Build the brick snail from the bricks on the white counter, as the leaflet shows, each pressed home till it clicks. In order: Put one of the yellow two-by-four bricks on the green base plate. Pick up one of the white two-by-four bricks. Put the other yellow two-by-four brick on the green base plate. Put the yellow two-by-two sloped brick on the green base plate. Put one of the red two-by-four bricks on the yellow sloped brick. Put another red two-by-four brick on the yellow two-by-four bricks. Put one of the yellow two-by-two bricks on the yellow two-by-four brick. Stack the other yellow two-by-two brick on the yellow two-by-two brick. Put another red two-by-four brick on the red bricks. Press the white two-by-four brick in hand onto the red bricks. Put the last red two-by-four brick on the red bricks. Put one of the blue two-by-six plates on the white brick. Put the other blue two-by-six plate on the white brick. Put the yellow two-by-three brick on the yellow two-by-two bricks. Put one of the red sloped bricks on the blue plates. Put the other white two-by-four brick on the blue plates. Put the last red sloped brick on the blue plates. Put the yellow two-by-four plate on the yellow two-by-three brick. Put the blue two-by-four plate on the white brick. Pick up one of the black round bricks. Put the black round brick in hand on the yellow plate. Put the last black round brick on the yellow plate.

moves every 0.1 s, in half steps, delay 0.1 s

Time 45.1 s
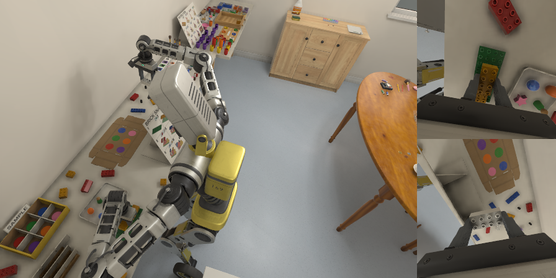C548 R435697519500600500412500547062e505655510 L430770355500600500404500528030e438698285

L498526502
L502520502
L500514500
L500510500
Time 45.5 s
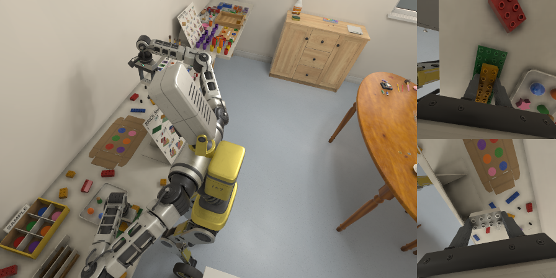C548 R435697519500600500412500547062e505655510 L430775355500600500404500528030e437700287

L500508500
L502508500
L502518498500500498500
L502528496
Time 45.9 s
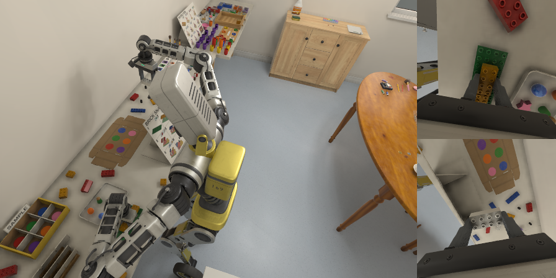C548 R435697519500600500412500547062e505655510 L430776355500600500404500528030e437700287

L501532494
hold
L500514498
L500504500500500500500
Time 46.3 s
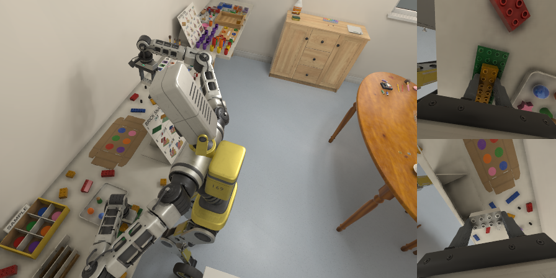C548 R435697519500600500412500547062e506655510 L430777355500600500404500528030e437700287

L500502500
L500500500
hold
hold
L500500500500500500512
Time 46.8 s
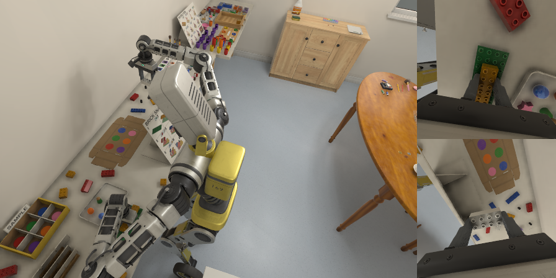C548 R435697519500600500412500547062e505656510 L430777355500600500404500528030e437700287

hold
hold
hold
L500498500
L500484500
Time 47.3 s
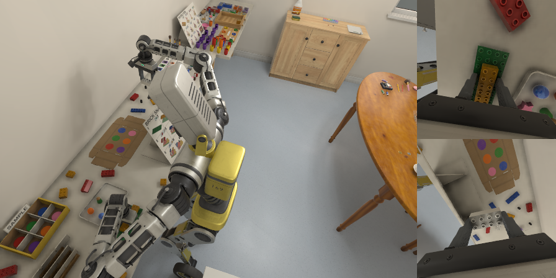C548 R435697519500600500412500547062e505655510 L430777355500600500404500528042e437700287

L500466498500502500500
L502456484500516500500
L505456469500532500505
L507464451500548500500
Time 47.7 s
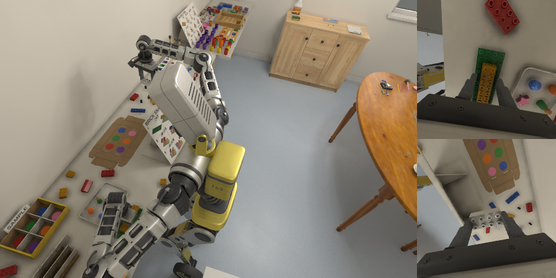C548 R435697519500600500412500547062e505655510 L430769353500600500407500536042e439698284

L507472437500560500500
L509482429500566500500
L510490425500568500500
L512494424500568500500
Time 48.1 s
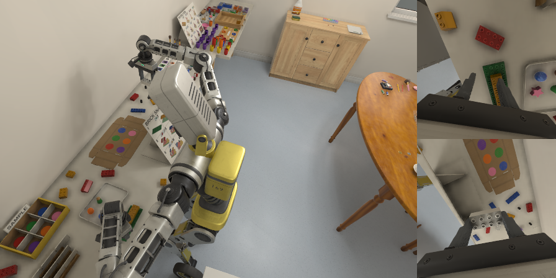C548 R435697519500600500412500547062e505655510 L432764339500600501431500573047e453690275

L510496423498570500500
L510500423498570500500e584472479
L510504423500570500500
L508508425500568500500
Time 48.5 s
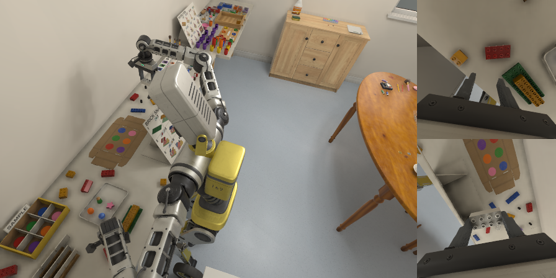C548 R435697519500600500412500547062e505655510 L434764322500600500476500597047e472683269

L508512427500566500500
L509516437500558500500
L509520447500546500500
L504524465498528500500e508498501
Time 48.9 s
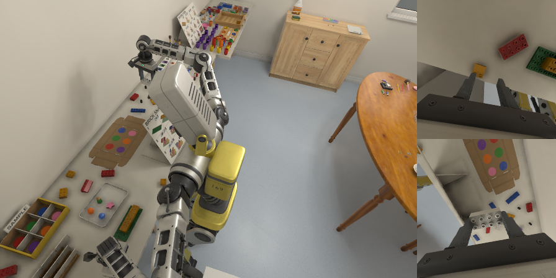C548 R435697519500600500412500547062e505655510 L436766307500600501521500598047e485676268

L502526482498512500500e500504498
L499520494500504500500e494506499
L500512498
L500506500
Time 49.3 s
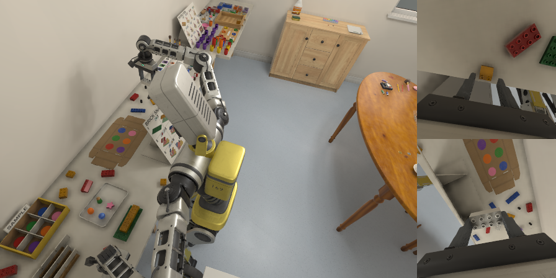C548 R435697519500600500412500547062e505656510 L437771304500600500530500595047e485676268

hold
hold
hold
L500514500
L502526498500498500500
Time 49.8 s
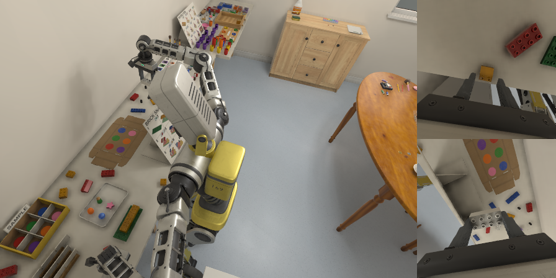C548 R435697519500600500412500547062e505656510 L437772304500600500530500595047e485676268

L502528498
L500522498
L500516500
L500510500
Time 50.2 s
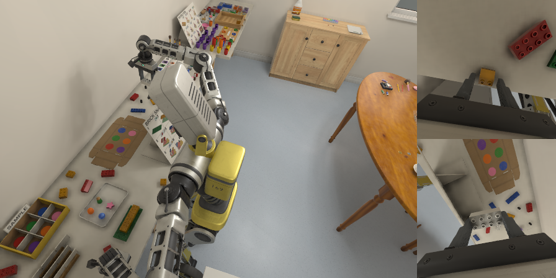C548 R435697519500600500412500547062e505656510 L437777303500600500529500596047e481678268

hold
hold
L500500500500500500460
L500500500500500500460
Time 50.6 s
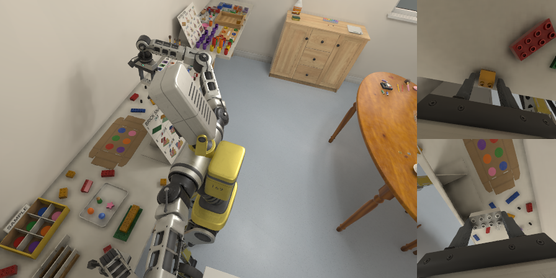C548 R435697519500600500412500547062e505656510 L437778303500600500529500596047e480678268

L500500500500500500460
L500500500500500500490
L500500500500500500490
L500500500500500500490
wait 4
L500484500500498500500
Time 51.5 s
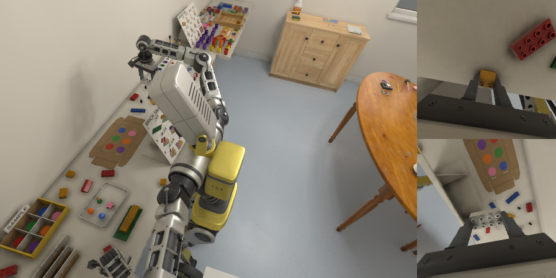C548 R435697519500600500412500547062e505656510 L437778303500600500529500596030e480678268

L500470502500492500500
L497462512500480500500
L494462523500466500500
L492468535500450500500e500514498
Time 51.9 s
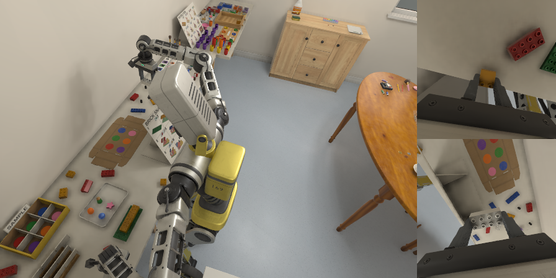C548 R435697519500600500412500547062e505656510 L436772305500600500519500598030e483677268

L489474545500440500500
L485480554500438498500
L486486556500436498500
L486492558500436500500
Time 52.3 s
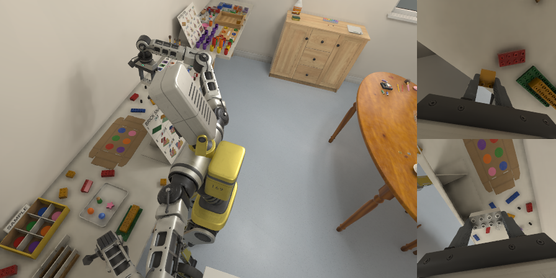C548 R435697519500600500412500547062e505656510 L434767315501600500475500597030e480680268

L486496558500436502500
L484498558500434500500
L484498558502434500500
L486500558502436500500
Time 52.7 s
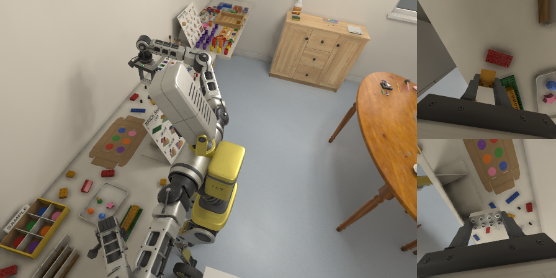C548 R435697519500600500412500547062e505656510 L431766328500600500433500574030e467685270

L486502556500438500500
L485504552500444500500
L489508545500454500500
L492514535500470500500
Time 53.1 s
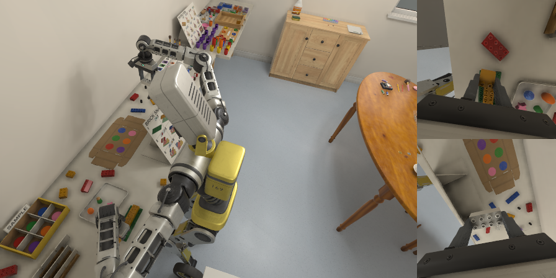C548 R435697519500600500412500547062e505656510 L428766340500600501408500539030e454690274

L495518525500484500500
L497518514500492500500
L498512504
L500506500
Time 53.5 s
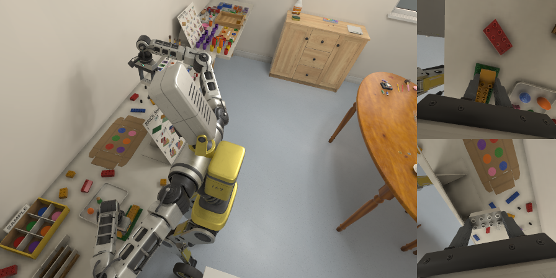C548 R435697519500600500412500547062e505656510 L427770345500600500404500528030e447693278

hold
hold
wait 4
L500512500
L500524500
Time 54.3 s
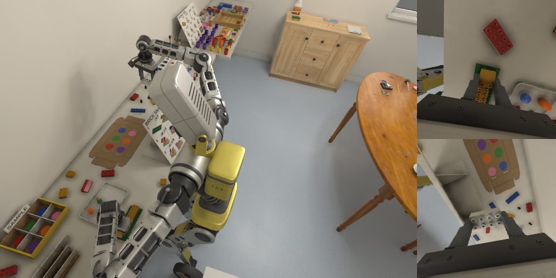C548 R435697519500600500412500547062e505656510 L427770344500600500404500528030e447693278

L500524500
L500518502e490498505
L500514502
L498510500
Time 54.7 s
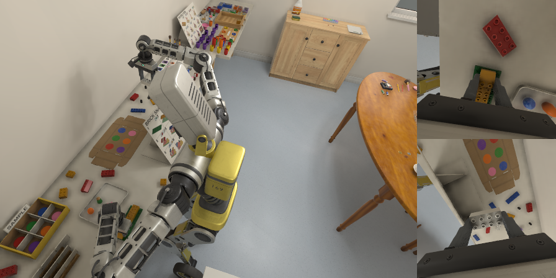C548 R435697519500600500412500547062e505655510 L427775345500600500404500528030e445694279

L502508500
L500508500
L502512498
L502518498
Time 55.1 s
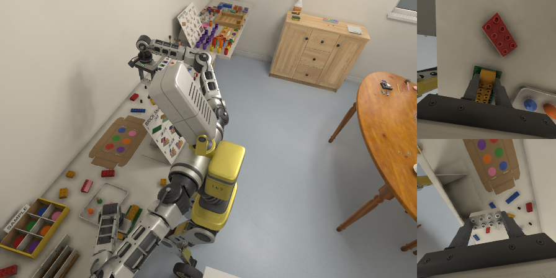C548 R435697519500600500412500547062e505655510 L427776345500600500404500528030e445694280

L502518496
hold
L502510498
L502504500
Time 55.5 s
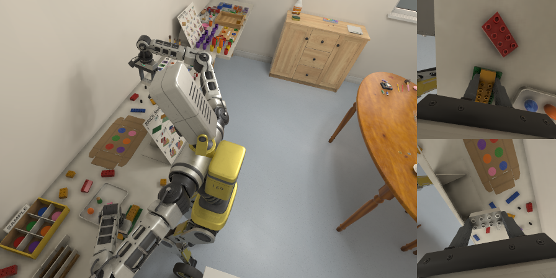C548 R435697519500600500412500547062e506655510 L427777345500600501404499528030e445694280

L502502500
hold
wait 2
L500502500500500500512
hold
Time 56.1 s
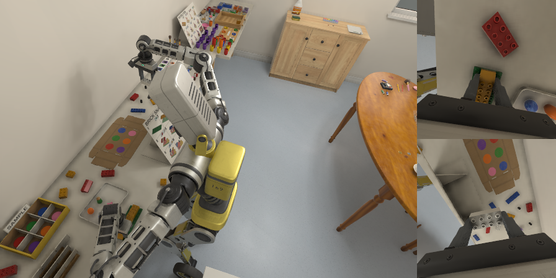C548 R435697519500600500412500547062e505655510 L427777345500600501404499528030e445695280

hold
hold
L500492500
L500478500
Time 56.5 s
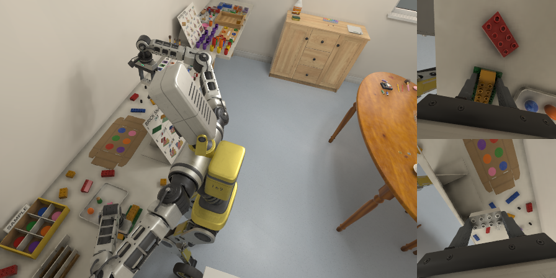C548 R435697519500600500412500547062e505655510 L427777345500600500404500528042e445695280

L499470494500506500500
L497470488500516500500
L489472475500530500537
L483480457500544500500
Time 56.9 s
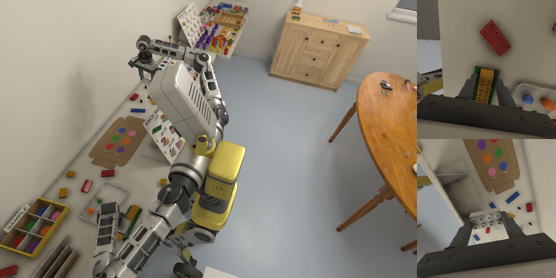C548 R435697519500600500412500547062e505655510 L426771343500600501407499536042e447693278

L480488446500552500500
L480494440500556500500
L480500444498554500500
L483504454498544500500
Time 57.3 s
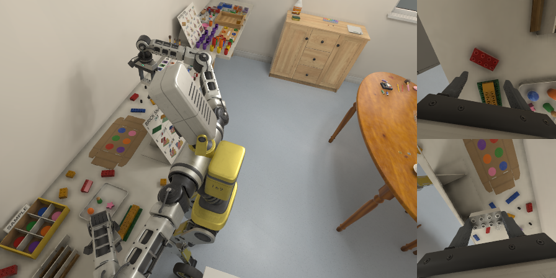C548 R435697519500600500412500547062e505655510 L422768331500600501427499569079e456689273

L487508467500530500500
L492512477500518500500
L497512486
L498510496
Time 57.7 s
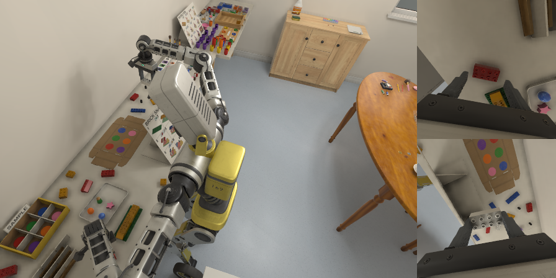C548 R435697519500600500412500547062e505655510 L419770324500600500442500582079e460687272

L500508500
hold
hold
hold
L500512500
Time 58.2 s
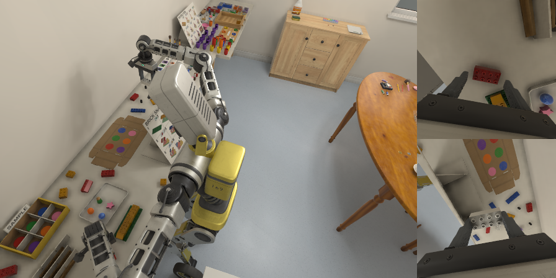C548 R435697519500600500412500547062e505655510 L419772324500600500442500582079e460687272

L500526500
L500530500
L500524500500498500500
L500516500
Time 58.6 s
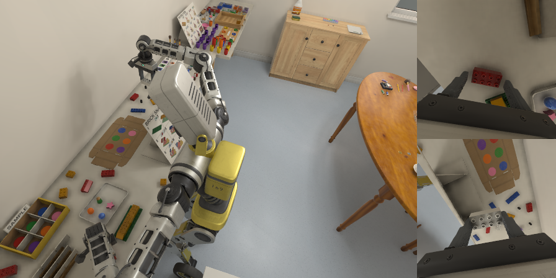C548 R435697519500600500412500547062e505655510 L419776324500600500442500582079e458688272

L502510500
L500504500
hold
hold
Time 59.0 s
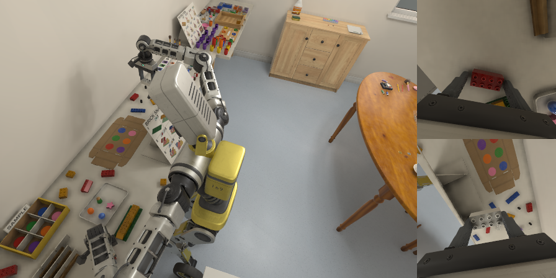C548 R435697519500600500412500547062e505655510 L419778324500600500442500581079e457689273

L500500500500500500460
L500500500500500500460
L500500500500500500460
L500500500500500500490
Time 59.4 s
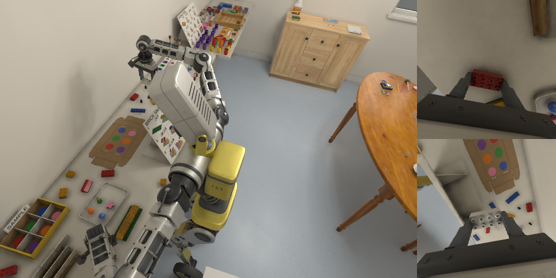C548 R435697519500600500412500547062e505655510 L419778324500600500442500581062e457689273

L500500500500500500490
L500500500500500500490
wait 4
L500484500500498500500
L502464504500494500500
L506448517500478500500
L512442535500462500500
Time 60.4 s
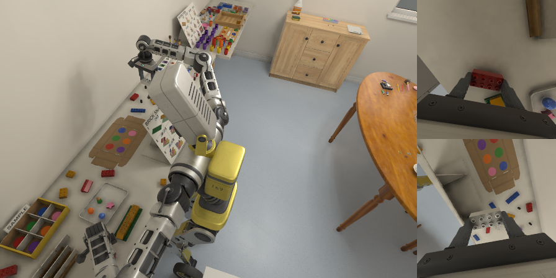C548 R435697519500600500412500547062e505655510 L420773325500600500438500579062e459688272

L521452562500448500500
L529470585500442498500
L530488591500442498500
L527500584500448500500
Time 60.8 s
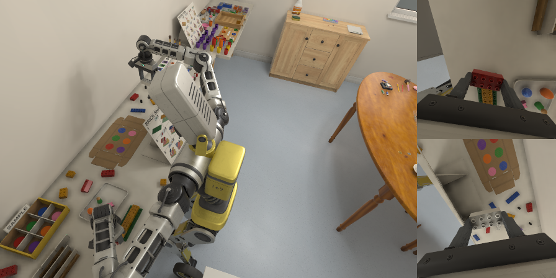C548 R435697519500600500412500547062e505655510 L425764340500600500413500550062e454689274

L520512560500464500500e443516536
L514520537502480500500
L506520517
L503514506
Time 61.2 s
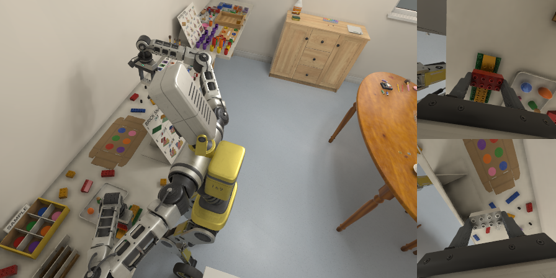C548 R435697519500600500412500547062e505656510 L429767351500600500404500528062e442694282

L500506500
hold
hold
hold
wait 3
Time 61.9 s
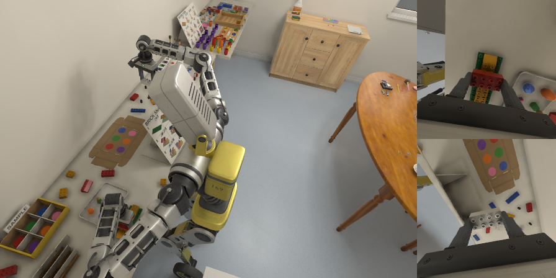C548 R435697519500600500412500547062e505655510 L429768351500600500404500528062e441694283

L500506500
L500512500
L500514500
L500512500
L500508500
